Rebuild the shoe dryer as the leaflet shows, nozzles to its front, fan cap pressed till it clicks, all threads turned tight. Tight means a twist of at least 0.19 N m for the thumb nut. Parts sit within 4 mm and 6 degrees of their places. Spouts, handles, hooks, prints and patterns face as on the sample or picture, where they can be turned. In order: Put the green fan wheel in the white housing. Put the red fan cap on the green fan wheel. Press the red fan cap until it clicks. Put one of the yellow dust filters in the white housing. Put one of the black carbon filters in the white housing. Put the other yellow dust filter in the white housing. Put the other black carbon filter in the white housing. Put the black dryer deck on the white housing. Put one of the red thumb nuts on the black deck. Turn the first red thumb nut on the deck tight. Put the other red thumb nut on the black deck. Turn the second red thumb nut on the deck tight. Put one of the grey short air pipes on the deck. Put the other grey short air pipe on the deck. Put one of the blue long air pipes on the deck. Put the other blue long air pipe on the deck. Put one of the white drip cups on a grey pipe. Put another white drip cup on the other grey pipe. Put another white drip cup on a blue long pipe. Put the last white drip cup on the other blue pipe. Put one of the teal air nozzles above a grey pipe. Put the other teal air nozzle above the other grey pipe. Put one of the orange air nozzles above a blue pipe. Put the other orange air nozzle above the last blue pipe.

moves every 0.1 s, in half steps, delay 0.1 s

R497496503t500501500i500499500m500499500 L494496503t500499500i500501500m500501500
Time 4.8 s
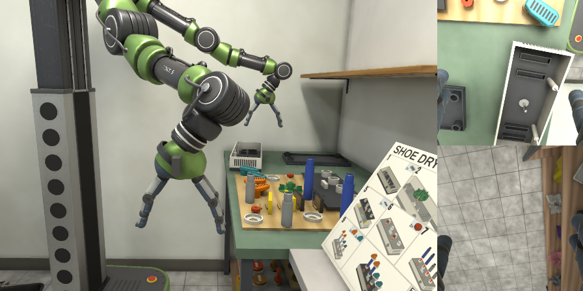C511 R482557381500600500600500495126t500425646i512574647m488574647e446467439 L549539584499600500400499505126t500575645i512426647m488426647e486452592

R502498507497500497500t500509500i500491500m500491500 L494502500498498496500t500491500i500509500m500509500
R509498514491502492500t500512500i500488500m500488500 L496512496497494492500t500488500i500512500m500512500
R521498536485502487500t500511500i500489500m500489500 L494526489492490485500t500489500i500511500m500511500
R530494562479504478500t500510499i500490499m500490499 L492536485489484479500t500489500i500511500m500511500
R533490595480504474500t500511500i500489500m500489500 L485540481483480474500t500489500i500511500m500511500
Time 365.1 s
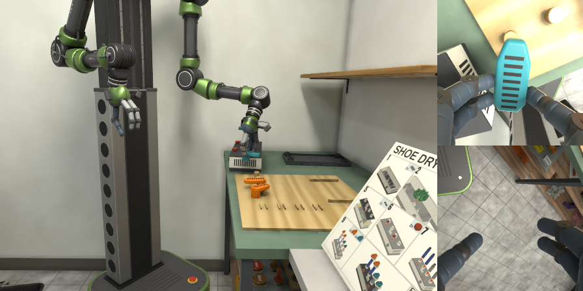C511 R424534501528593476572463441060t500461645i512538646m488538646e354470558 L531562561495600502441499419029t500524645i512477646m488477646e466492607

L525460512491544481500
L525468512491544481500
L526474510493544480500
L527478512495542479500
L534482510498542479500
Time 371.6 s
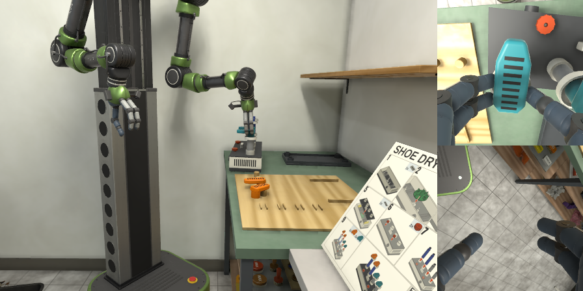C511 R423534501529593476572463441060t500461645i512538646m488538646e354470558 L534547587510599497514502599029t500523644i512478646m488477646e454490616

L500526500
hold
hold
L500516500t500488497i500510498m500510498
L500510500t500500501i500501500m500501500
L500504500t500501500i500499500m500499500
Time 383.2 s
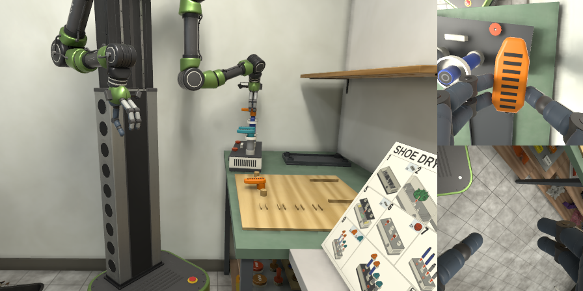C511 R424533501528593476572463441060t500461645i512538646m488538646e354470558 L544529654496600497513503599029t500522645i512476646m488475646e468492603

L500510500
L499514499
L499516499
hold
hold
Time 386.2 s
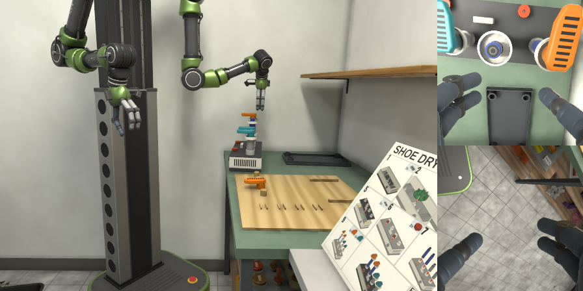C511 R424533501528593476572463441060t500461645i512538646m488538646e354470558 L554526631499600498514502599062t500540645i512461646m488461647e470492605

L537546368500500494500
L525548366
L512548365498498496500
L498548363498498496500
L481548364500498494500
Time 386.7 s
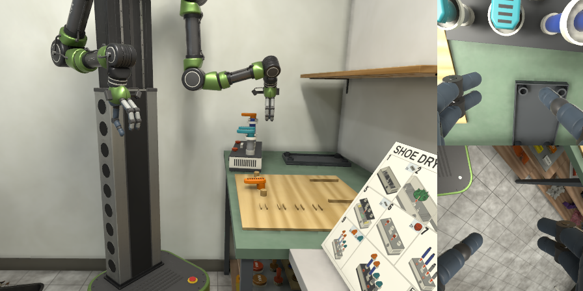C511 R424533501528593476572463441060t500461645i512538646m488538646e354470558 L560535607502600499514501599062t500540645i512461646m488461647e472492605

L469548366500498494500
L457548369
L450548371498500496500
L449548372498500496500
L450548371498500496500
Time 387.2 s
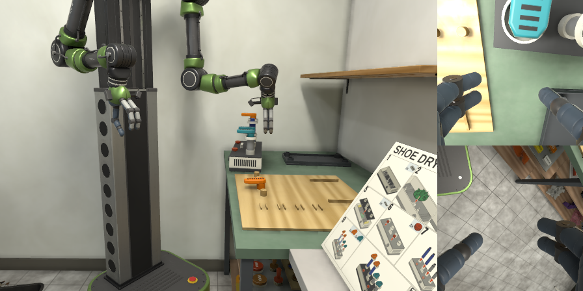C511 R424533501528593476572463441060t500461645i512538646m488538646e354470558 L552546576506600500513499599062t500540645i512461646m488461647e473492604

L454548369498498496500
L459548367498498496500
L462548367498496496500
L466548366497494497500
L469548366497490497500
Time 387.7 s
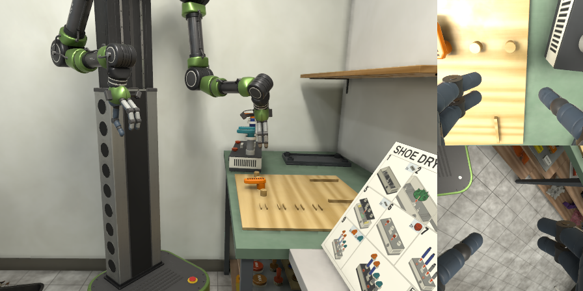C511 R424534501528593476572463441060t500461645i512538646m488538646e354470558 L544556549510600500511499599062t500540645i512461646m488461647e480491596

L470550367497488497500
L472552371498488496500
L475554379498488496500
L479556405499488499500
L487554440
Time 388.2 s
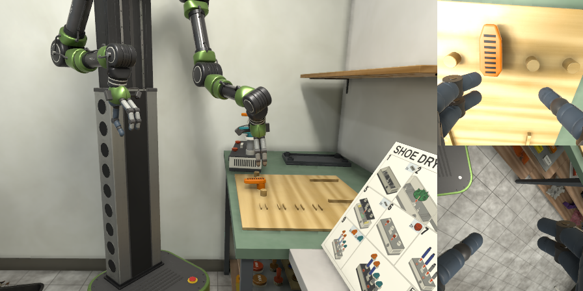C511 R424534501528593476572463441060t500461645i512538646m488538646e354470558 L538567523513599501503499600062t500540645i512461646m488461647e489486576

L492544473
L497526494
hold
hold
hold
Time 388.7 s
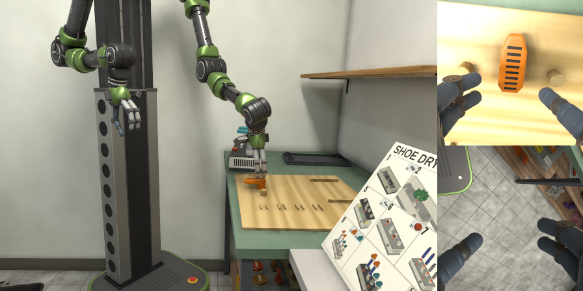C511 R424534501528593476572463441060t500461645i512538646m488538646e354470558 L537573519512599501501499600062t500540645i512461646m488461647e491483570

hold
L500514500499500499500t500496501i500504501m500504500
L501528501t500495501i500505501m500505500
L500540503t500495500
L500542503t500495500i500505500m500505500
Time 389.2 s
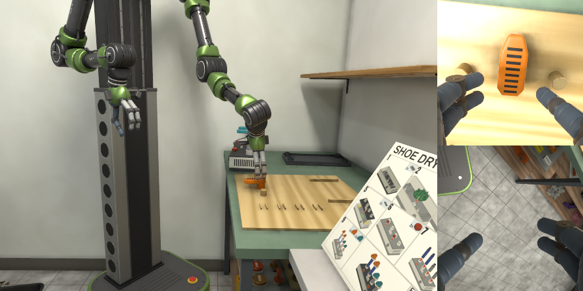C511 R424534501528593476572463441060t500461645i512538646m488538646e354470558 L538576519513599500501500600054t500536646i512465647m488465647e492482569

L500534503t500495500i500505500m500505500
L500520500t500495500i500506500m500505500
L499510501t500495500i500505500m500506500
Lt500495500i500506500m500506500
Lt500495500i500506500m500506500
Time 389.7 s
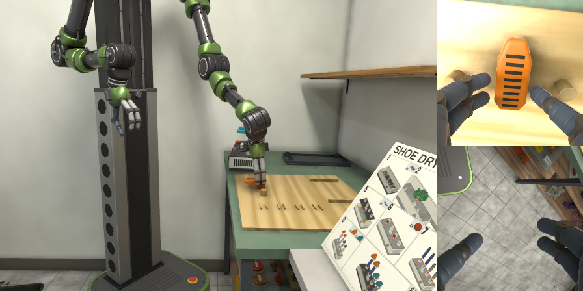C511 R424534501528593476572463441060t500461645i512538646m488538646e354470558 L538581519513599500501500600040t500529646i512472647m488472647e494480565

L499500501t500495500i500506500m500506500
Lt500495500i500506500m500506500
Lt500497500i500506500m500506500
L500500503t500496499i500503499m500503499
Lt500489496i500507497m500507497
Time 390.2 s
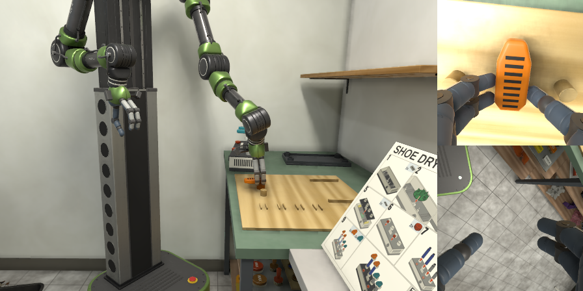C511 R424534501528593476572463441060t500461645i512538646m488538646e354470558 L538581519513599500501500600032t500526646i512478647m488477648e494480565

L500502503t500483494i500511496m500512496
L499498501t500482493i500513495m500514495
L499482501i500514496
L499460501m500515495
L500428506
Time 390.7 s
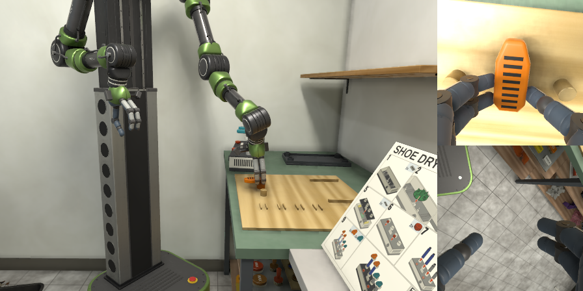C511 R424534501528593476572463441060t500461645i512538646m488538646e354470558 L538579519513599500501500600029t500524645i512477647m488477647e493481567

L503402511499502499500t500484495
L515396540498504496500
L527404574497508494500
L542428606495508490500
L549450624494510489500
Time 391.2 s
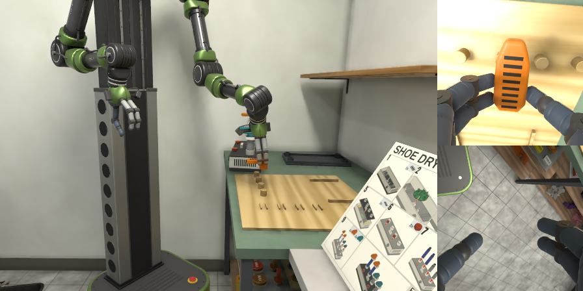C511 R424534501529593477572463441060t500461645i512538646m488538646e354470558 L542561528515599498505502600029t500524645i512477647m488477647e486488583

L554466633495510490500
L554472636497508492500
L554466633498506493500
L551458631500506497500
L550448627501506501500
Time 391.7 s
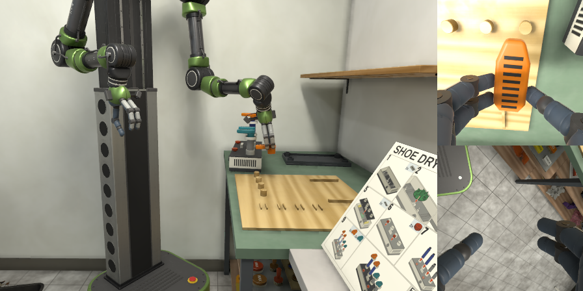C511 R424534501528593476572463441060t500461645i512538646m488538646e354470558 L552554553520598493510505599029t500524645i512477647m488477647e479492598

L547440624506506505500
L544432621508504510500
L539428620509504511500
L528426620508504512500
L514428624509506511500
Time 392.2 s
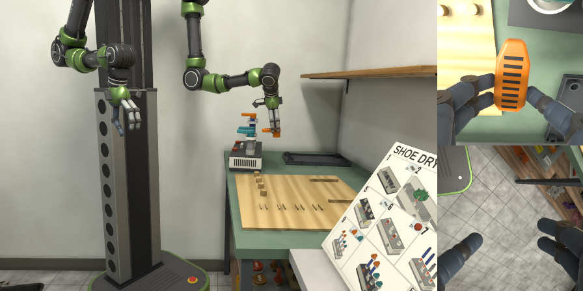C511 R424534501528593476572463441060t500461645i512538646m488538646e354470558 L562540581513599496514502599029t500524645i512477647m488477647e475492603

L496432626508506510500
L477438628506506508500
L458446626
L442454623503504503500
L429460619
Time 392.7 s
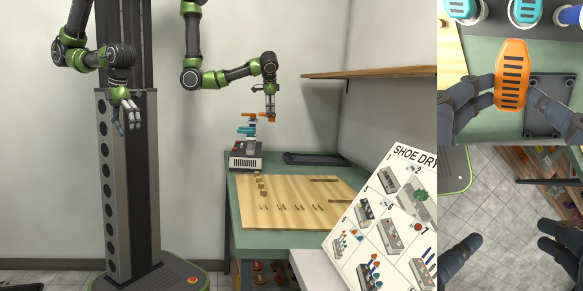C511 R424534501528593476572463441060t500461645i512538646m488538646e354470558 L557528607507600498518500598029t500524645i512477647m488477647e468492606

L423466617501498501500
L422474613501494501500
L428486602501492501500
L447508573
L469526542
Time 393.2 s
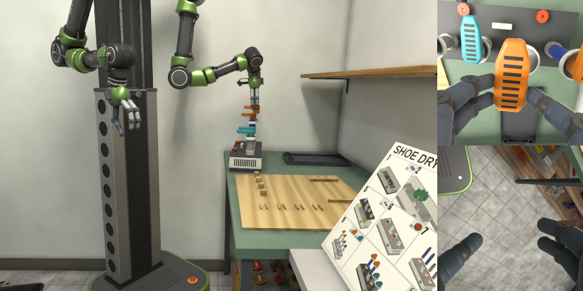C511 R424533501529593476572463441060t500461645i512538646m488538646e354470558 L542523629507600498515501599029t500524645i512477647m488477647e454490603

L488528516
hold
hold
L500502500
hold
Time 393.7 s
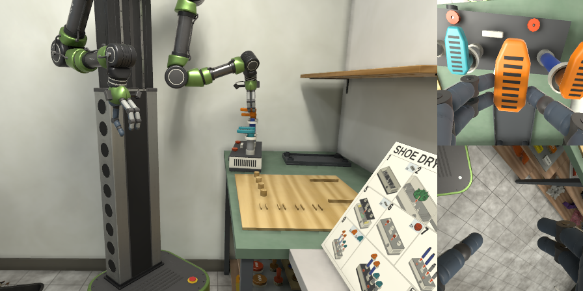C511 R424533501528593476572463441060t500461645i512538646m488538646e354470558 L541527631506600499515500599029t500524645i512477647m488477647e451490602

hold
L499508501496500496500
L499514501493502493500
L499514501
L500510500
L500508500
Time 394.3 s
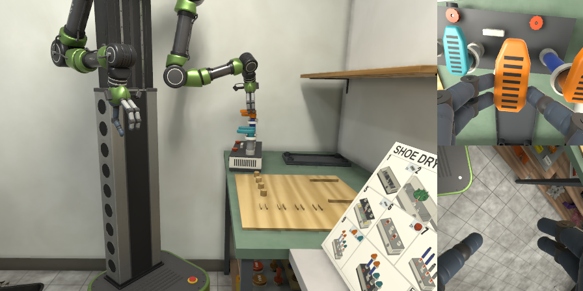C511 R424533501528593476572463441060t500461645i512538646m488538646e354470558 L541529631509599496516503599029t500524645i512477647m488477647e450490601

L500512500
L500514500
L499516499
hold
hold
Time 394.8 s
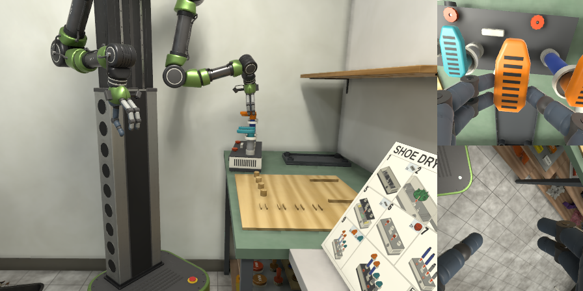C511 R424534501529593476572463441060t500461645i512538646m488538646e354470558 L541531631510599496516503599029t500524645i512478647m488477646e449489601

L500506500
hold
hold
L500518500t500479492i500519493m500519493
L500532500t500478492i500520493m500520493
L500544500
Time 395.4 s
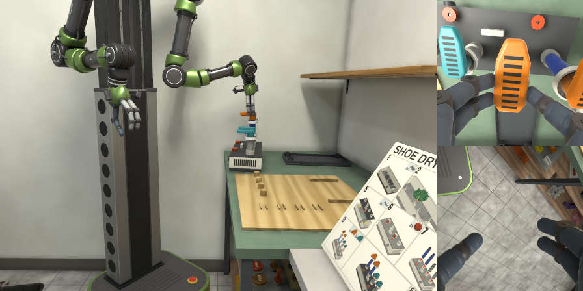C511 R424534501529593476572463441060t500461645i512538646m488538646e354470558 L541533631510599496516503599029t500524645i512478646m488477646e449489601

L500546500i500520493
L500538500
Lt500477491i500519494
hold
hold
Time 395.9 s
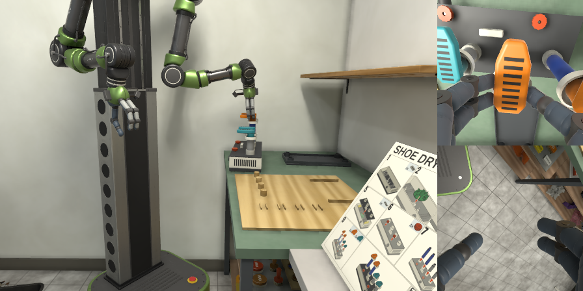C511 R423534501529593476571463441060t500461645i512538646m488538646e354470558 L541536631511599496516502599028t500523644i512478646m488477646e449489601

hold
L500518500t500488497i500510498m500510498
L500512500t500501500i500501500m500501500
L500504500t500502500i500499500m500499500
L500496500t500503500i500498500m500498500
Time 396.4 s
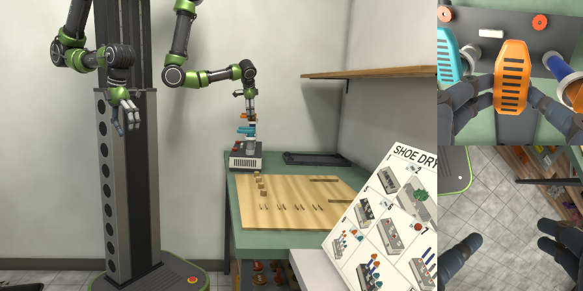C511 R424534501529593476572463441060t500461645i512538646m488538646e354470558 L541537631510599496516503599032t500525644i512477646m488476646e448489601

L500476500t500503500i500497500m500497500
L494460503500498500500t500508501i500491500m500492500
L472450510499488501500t500516501i500483500m500484500
L446448521499476504500t500515501i500484500m500484500
L419454532499466507500
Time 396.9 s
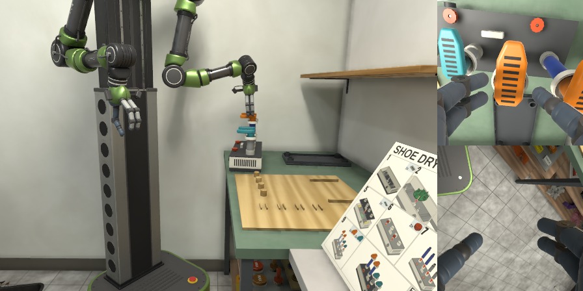C511 R424533501528593476572463441060t500461645i512538646m488538646e354470558 L537529633509600496510503599060t500539645i512462647m488463646e448489600

L407456540500460508500
L397450541500456508500t500502500
L396438543502454510500
L393432543503454508500
L392434544503454508500
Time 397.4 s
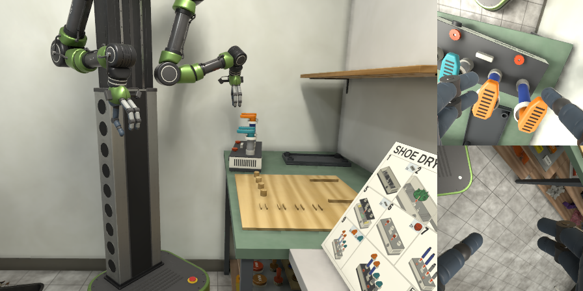C511 R424533501529593476572463441060t500461645i512538646m488538646e354470558 L519519640505600498483503598069t500544645i512458646m488457646e443487594

L396448543503456508500
L405468538503460508500
L435498527502472507500
L464522516
L488526508
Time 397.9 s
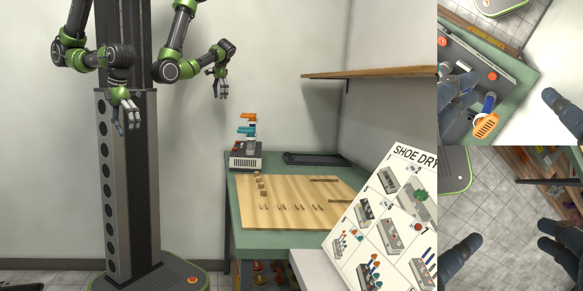C511 R424533501529593476572463441060t500461645i512538646m488538646e354470558 L500513648501600500456500590069t500544645i512458646m488457646e443485583

hold
hold
L501502499
hold
hold
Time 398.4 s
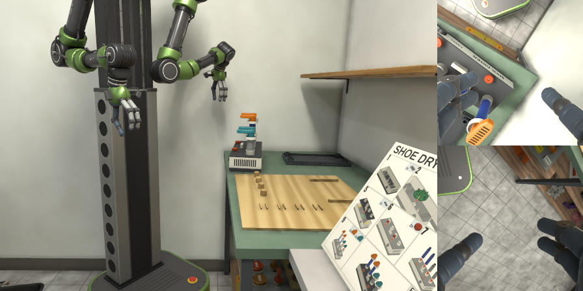C511 R424533501529593476572463441060t500461645i512538646m488538646e354470558 L499515648500600500456500590069t500544645i512458646m488457646e442484582

hold
hold
hold
hold
hold
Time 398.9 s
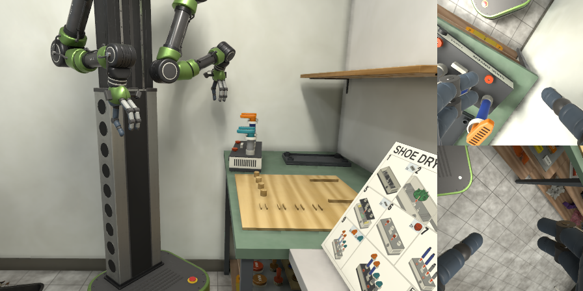C511 R424533501529593476572463441060t500461645i512538646m488538646e354470558 L499515648500600500456500590069t500544645i512458646m488457646e442484582

hold
hold
hold
hold
hold
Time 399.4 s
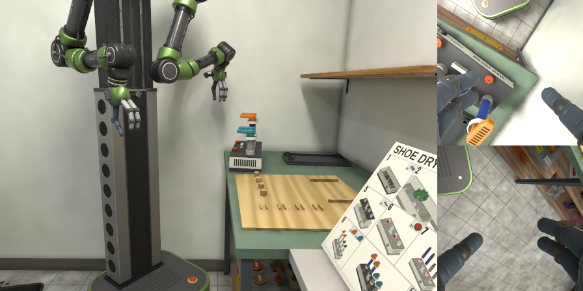C511 R424533501529593476572463441060t500461645i512538646m488538646e354470558 L499515648500600500456500590069t500544645i512458646m488457646e442484582

done
